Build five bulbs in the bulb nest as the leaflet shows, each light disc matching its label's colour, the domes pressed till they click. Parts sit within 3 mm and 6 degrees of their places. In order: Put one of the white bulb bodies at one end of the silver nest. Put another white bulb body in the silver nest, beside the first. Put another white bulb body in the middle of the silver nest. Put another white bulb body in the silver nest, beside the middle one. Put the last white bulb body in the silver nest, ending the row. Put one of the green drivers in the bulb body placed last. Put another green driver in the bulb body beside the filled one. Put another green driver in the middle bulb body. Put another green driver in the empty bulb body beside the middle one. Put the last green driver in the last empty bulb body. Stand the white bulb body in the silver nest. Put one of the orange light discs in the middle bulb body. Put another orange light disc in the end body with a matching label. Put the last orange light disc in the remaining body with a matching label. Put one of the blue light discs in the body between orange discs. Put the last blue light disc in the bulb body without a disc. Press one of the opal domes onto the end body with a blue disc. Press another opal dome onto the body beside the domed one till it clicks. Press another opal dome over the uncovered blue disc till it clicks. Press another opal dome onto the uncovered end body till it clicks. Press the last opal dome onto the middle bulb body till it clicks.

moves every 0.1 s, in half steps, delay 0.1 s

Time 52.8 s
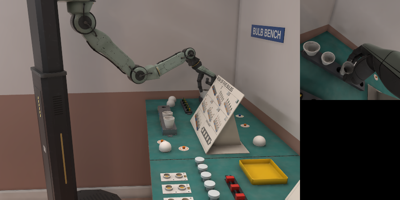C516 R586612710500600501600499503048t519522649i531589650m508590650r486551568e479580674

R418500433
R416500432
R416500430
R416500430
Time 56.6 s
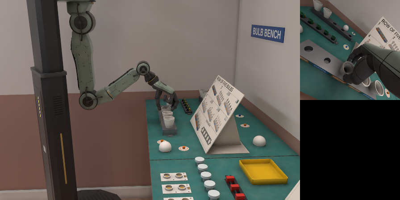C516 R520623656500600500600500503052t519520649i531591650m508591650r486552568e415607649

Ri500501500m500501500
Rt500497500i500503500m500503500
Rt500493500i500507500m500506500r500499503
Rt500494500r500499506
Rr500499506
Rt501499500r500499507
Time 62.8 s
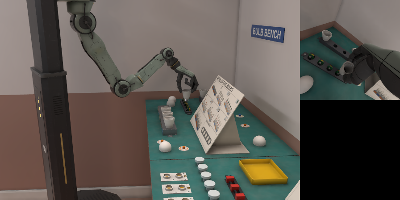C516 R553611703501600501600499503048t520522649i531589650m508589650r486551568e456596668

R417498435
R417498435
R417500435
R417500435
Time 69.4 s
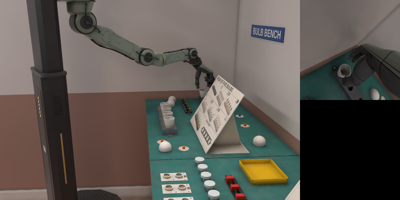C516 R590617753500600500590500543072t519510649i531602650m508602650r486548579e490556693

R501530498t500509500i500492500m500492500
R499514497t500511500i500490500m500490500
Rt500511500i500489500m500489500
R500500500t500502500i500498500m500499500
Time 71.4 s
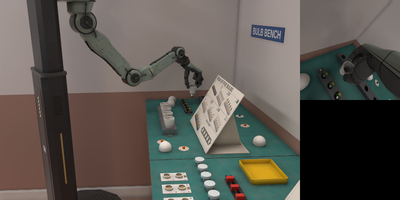C516 R566611735501600500590499543048t519523649i531590650m508590650r486552567e472583680

R417500435
R417500435
R416500437
R416500437
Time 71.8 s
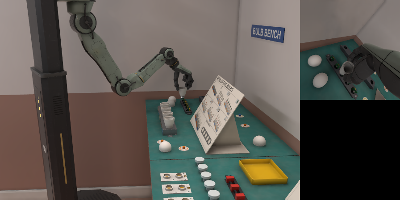C516 R548610721501600501590498543048t519523649i531590650m508590650r486552567e457595671

R417500435
R419498435
R419498435
R423502441
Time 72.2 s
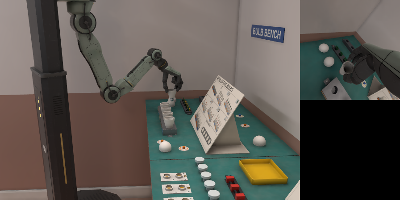C516 R530610707501600501590499543048t519523649i531590650m508590650r486552567e442602662

R443514457
R469524474
R487520489
hold
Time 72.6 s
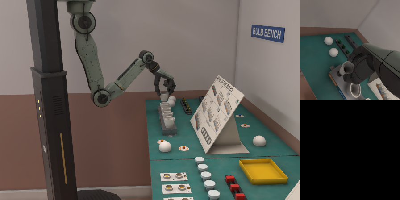C516 R519613698501600500590499543048t519523649i531590650m508590650r486552567e429606655

hold
hold
R500514500
R500530500
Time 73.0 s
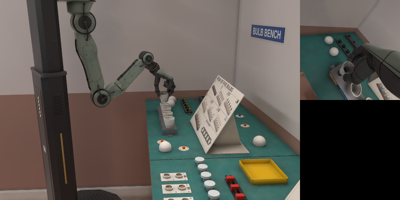C516 R519614698500600500590500543048t519523649i531590650m508590650r486552567e429606655

R500536500
R500534500
R500526500
R500518500
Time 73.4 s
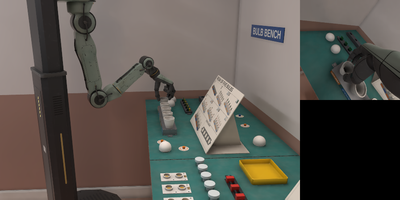C516 R519621698500600500590500544048t519523649i531590650m508590650r486552567e425607654

R500510500
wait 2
Rt501506499i500497500m500497499
Rt500499500i500499500m500499500
Ri500501500m500501500
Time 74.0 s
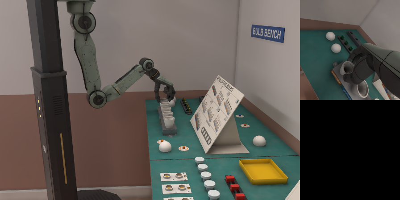C516 R519623698500600500590500543049t520522649i531590650m508590650r486552567e424607653

hold
Rt500499500i500502500m500502500
hold
Rt500495500i500505500m500505500r500500501
Rt500493500i500506500m500506500r500498505
Rt500495500r500496508
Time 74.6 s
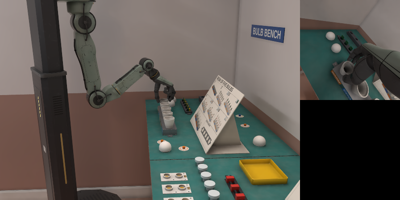C516 R519623698500600500590500543057t519518649i531594650m508595650r486552568e424607653

Rr500497508
Rr500499506
Rr500500505
hold
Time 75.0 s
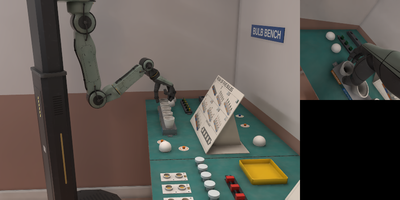C516 R519623698500600500590500543064t519514649i531597650m508598650r486549577e424607653

hold
R500486500
R500470500
R500464500
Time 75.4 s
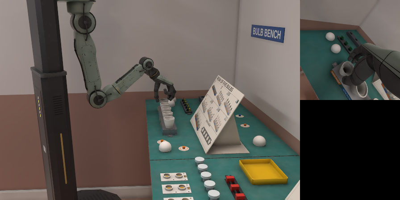C516 R519621698500600500590500543065t519514649i531597650m508598650r486549579e424607653

R500466500
R500478500
hold
hold
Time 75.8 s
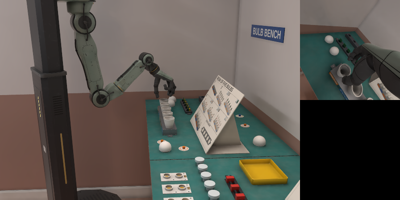C516 R519615698500600500590500543065t519514649i531597650m508598650r486549579e428606655

hold
Rt500499500i499502501m500499500
Rt500494501i497509502m499488497
Rt500484501i494518501m498465476
Rt500477499i493521499m499458454
Rt501480498i493517497m501470448
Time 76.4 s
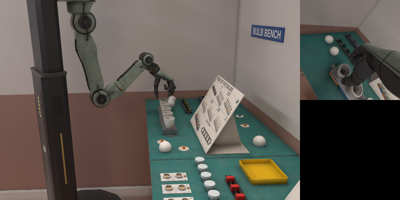C516 R519615698500600500590500543069t519507650i528607652m506582644r486549579e428606655

Ri494509497
Rt500495499m501499486
Rm501500495
hold
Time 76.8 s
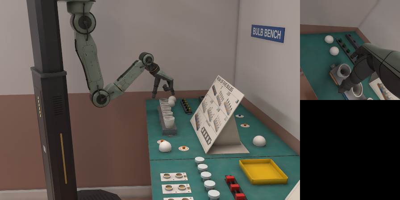C516 R519615698500600500590500543082t520488648i520624648m507553592r486549579e428606655

hold
R512500519500504500500t500504501i500492502
R528498540501508498500t500507501i500488502
R543500558501514498500t500510501i500486501
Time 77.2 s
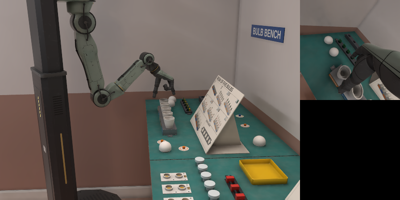C516 R521615701500600500591500542079t520489648i520620649m508553590r486549579e429606655

R554500570501520498500t500511500i500488500
R558498576501524496500t500511500i500490500
R560496576502526494500t500511500i500490500
R558498577502528494500t500510500i500489500
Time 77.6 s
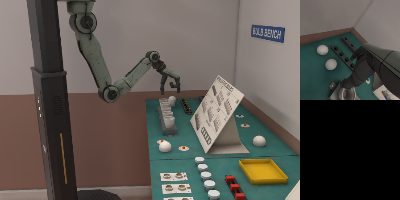C516 R533615716502600500596498527057t520503649i520605650m508553590r486549579e439603664

R558498577500530494500t500511500i500489500
R558498577500530494500t500511500i500489500
R558500576502528494500t500511500i500489500
R554514570502524494500t500510500i500489500
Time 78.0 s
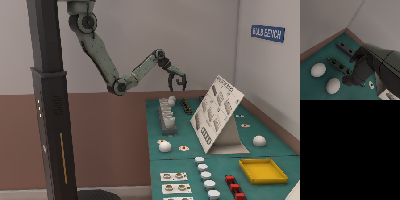C516 R546615733505600499600495505037t519516649i520591650m508553590r486549579e451596678

R546528561502520494500t500510500i501489500
R529538538501514496500t500510500i501490500
R512538515501508496500t500510500i500495500
R503524503t500510500i500496500
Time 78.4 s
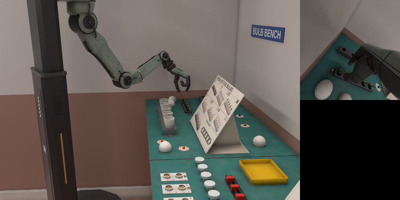C516 R555621744507600499599493491018t519528649i521578650m508553590r486549579e458589688

Rt500503499i500495499m500500499
Rt501513496i503483495m500500497r500500498
Rt500501500i500500501m500499500r500500501
Rt500501500i500501500m500500501r500500501
